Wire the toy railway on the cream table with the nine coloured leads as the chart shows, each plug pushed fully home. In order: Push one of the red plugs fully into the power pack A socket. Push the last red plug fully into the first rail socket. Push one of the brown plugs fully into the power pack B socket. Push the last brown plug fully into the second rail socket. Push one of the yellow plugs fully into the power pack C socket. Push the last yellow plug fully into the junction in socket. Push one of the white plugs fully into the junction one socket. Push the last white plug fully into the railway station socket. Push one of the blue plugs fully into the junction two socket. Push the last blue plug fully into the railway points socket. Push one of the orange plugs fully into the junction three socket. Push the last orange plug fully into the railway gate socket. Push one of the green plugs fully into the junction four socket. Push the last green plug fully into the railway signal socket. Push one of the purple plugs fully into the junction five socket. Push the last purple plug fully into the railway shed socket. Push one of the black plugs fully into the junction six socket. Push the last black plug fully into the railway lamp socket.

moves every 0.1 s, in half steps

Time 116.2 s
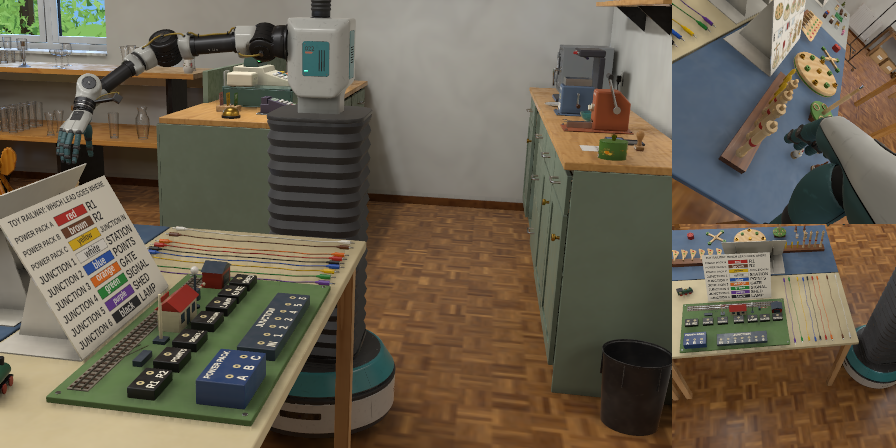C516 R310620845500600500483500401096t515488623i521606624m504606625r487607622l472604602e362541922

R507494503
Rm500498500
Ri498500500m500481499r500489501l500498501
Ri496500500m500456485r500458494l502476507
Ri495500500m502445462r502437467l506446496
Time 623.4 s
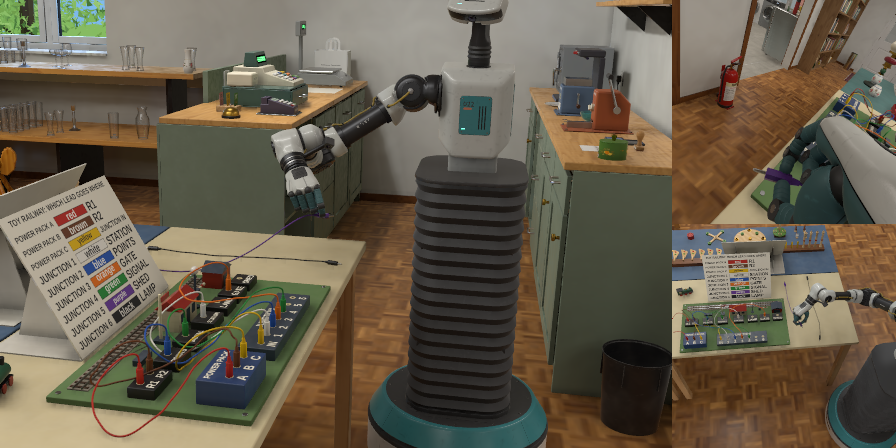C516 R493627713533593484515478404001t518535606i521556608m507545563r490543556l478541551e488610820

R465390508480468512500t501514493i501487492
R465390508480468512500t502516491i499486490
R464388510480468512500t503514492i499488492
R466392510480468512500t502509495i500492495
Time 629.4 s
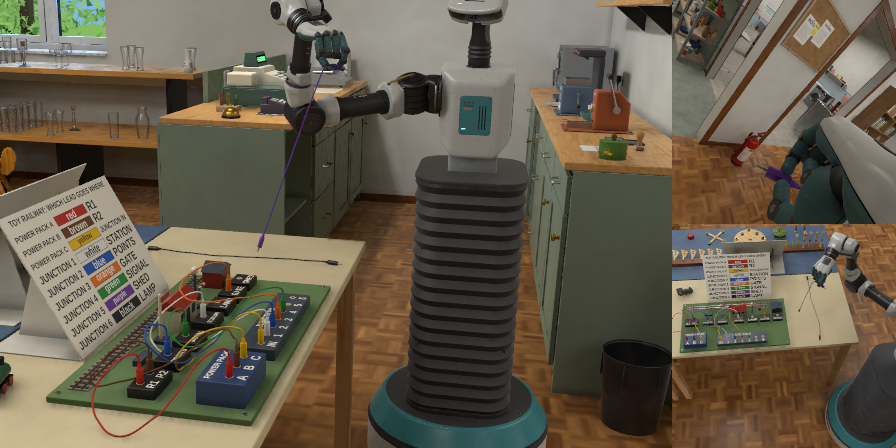C516 R502543726527592471560460431000t518535606i519556608m507545563r490543556l478541551e481577794

hold
hold
hold
hold
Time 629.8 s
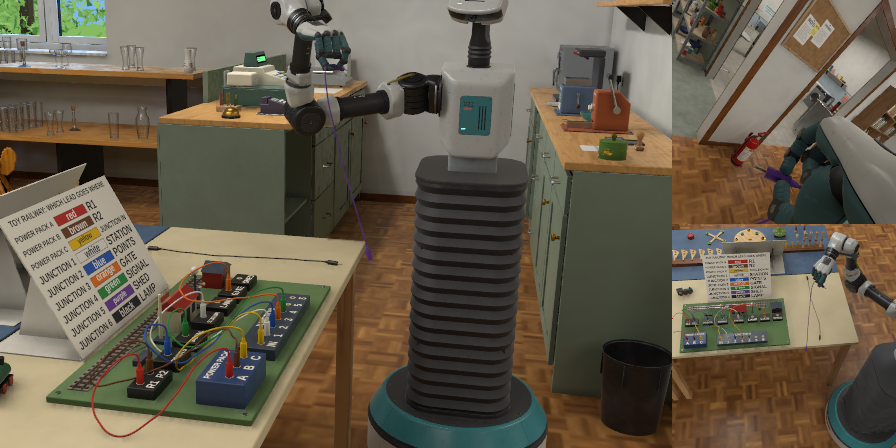C516 R502543726527592471560460431001t518535606i520556608m507545563r490543556l478541551e481577794

hold
hold
hold
hold
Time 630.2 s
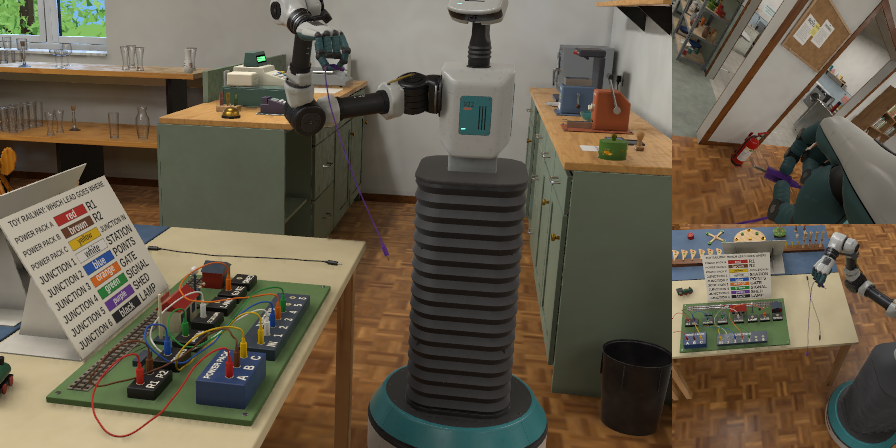C516 R502543726527592471560460431001t518535606i520556607m507545563r490543556l478541551e481577794

hold
hold
hold
hold
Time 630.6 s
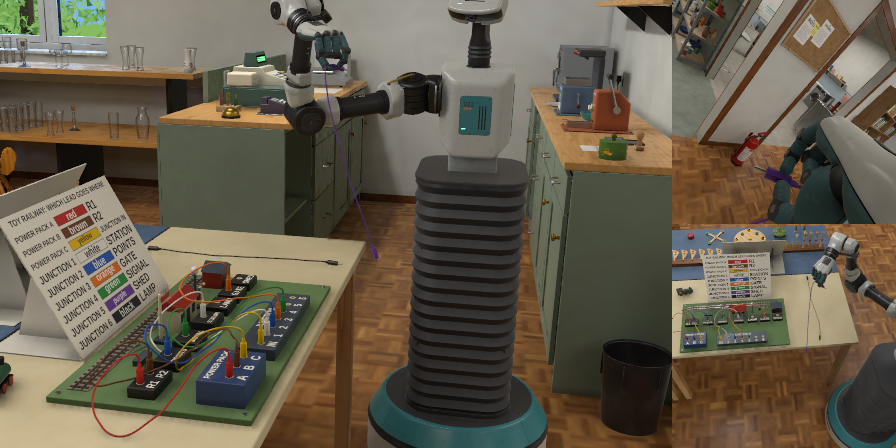C516 R502543726527592471560460431001t518535607i520555607m507545563r490543556l478541551e481577794

hold
hold
hold
hold
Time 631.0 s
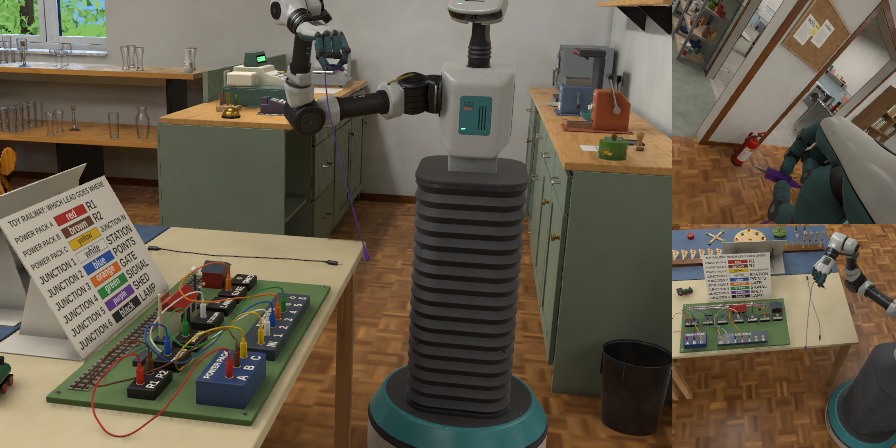C516 R502543726527592471560460431001t518535607i520555607m507545563r490543556l478541551e481577794

hold
Rt502507497
hold
hold
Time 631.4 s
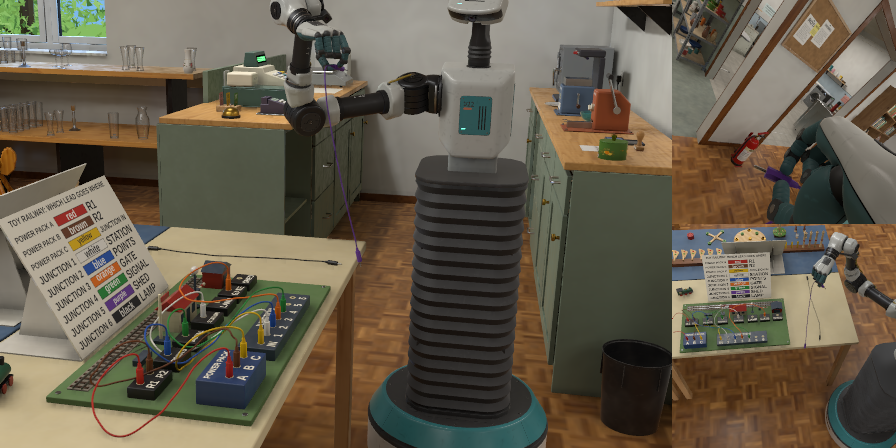C516 R502543726527592471560460431001t519535607i520555607m507545563r490543556l478541551e481577794

hold
hold
hold
hold
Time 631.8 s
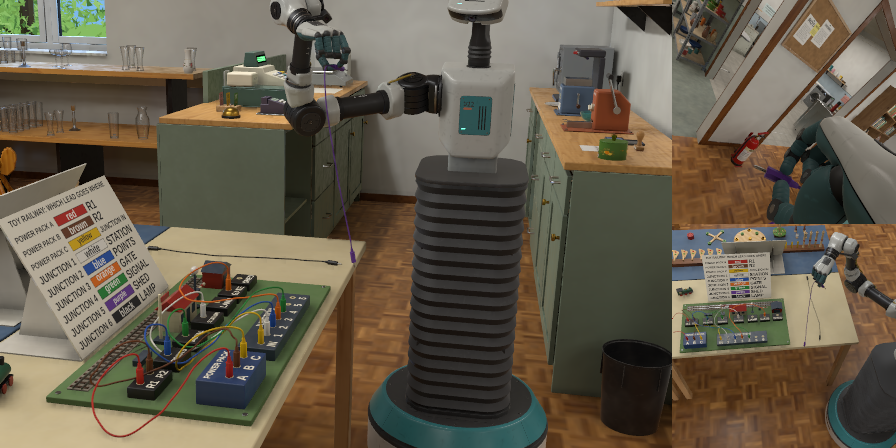C516 R502543726527592471560460431001t519535607i520555607m507545563r490543556l478541551e481577794

hold
hold
hold
hold
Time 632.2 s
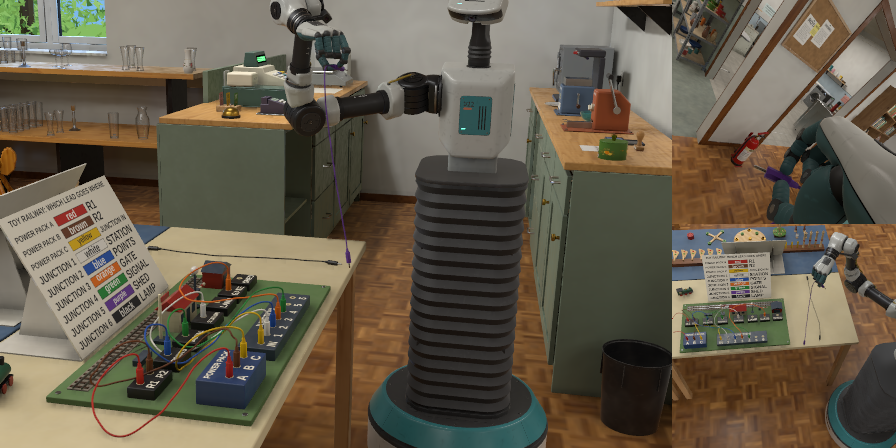C516 R502543726527592471560460431001t519535607i520555607m507545563r490543556l478541551e481577794

hold
hold
hold
hold
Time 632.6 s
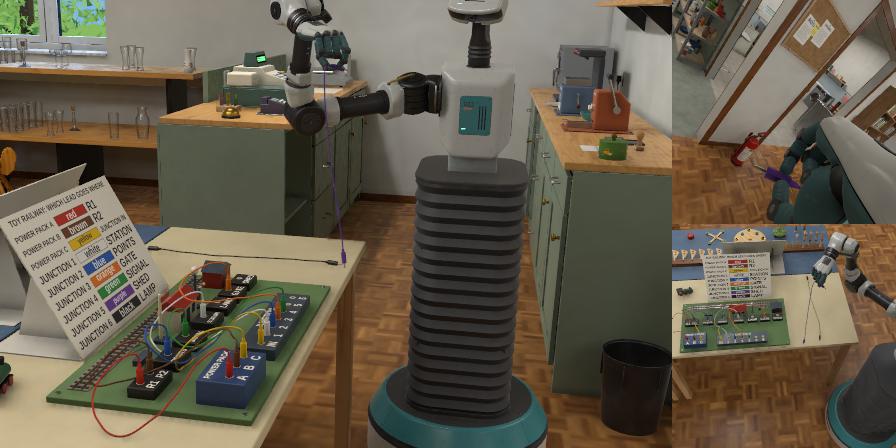C516 R502543726527592471560460431001t519535607i520556607m507545563r490543556l478541551e481577794

hold
hold
hold
hold
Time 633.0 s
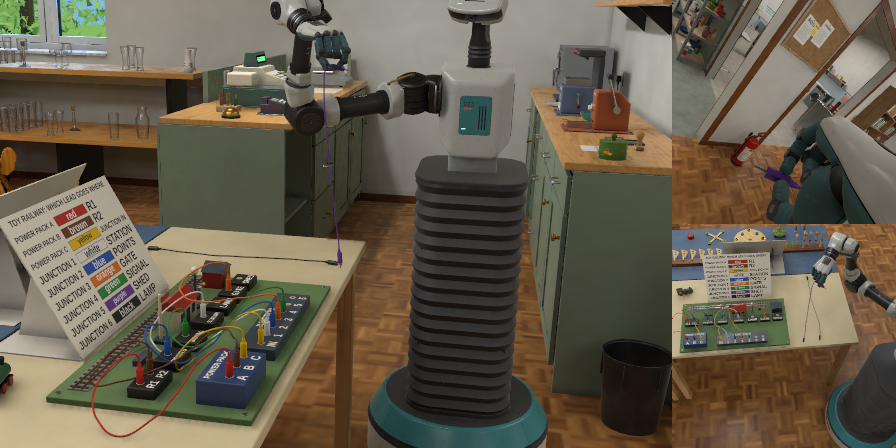C516 R502543726527592471560460431001t519535607i520556607m507545563r490543556l478541551e481577794

hold
hold
hold
hold
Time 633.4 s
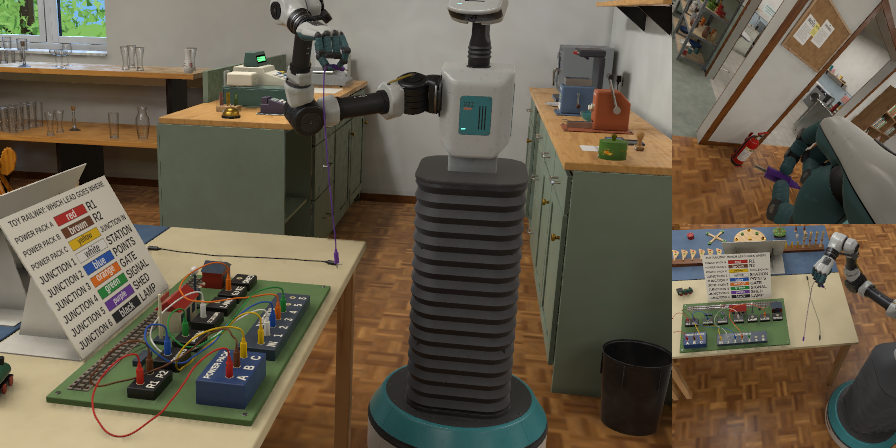C516 R502543726527592471560460431001t519535607i520556607m507545563r490543556l478541551e481577794

hold
hold
hold
hold
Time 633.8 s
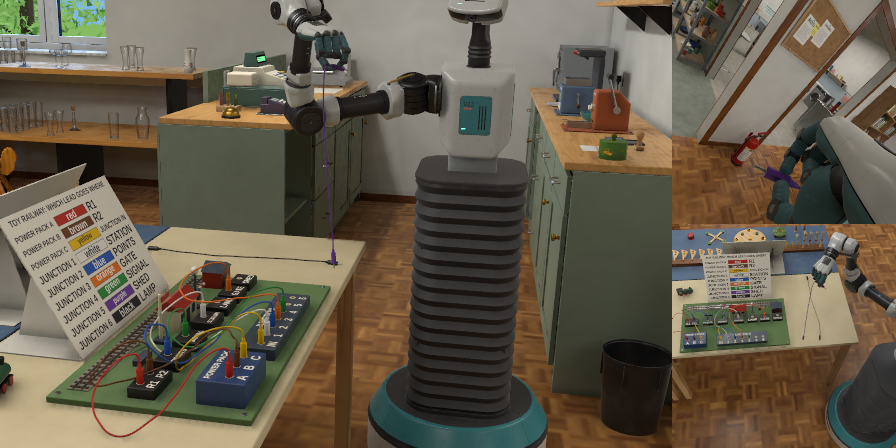C516 R502543726527592471560460431001t519535607i520556607m507545563r490543556l478541551e481577794

hold
hold
hold
hold
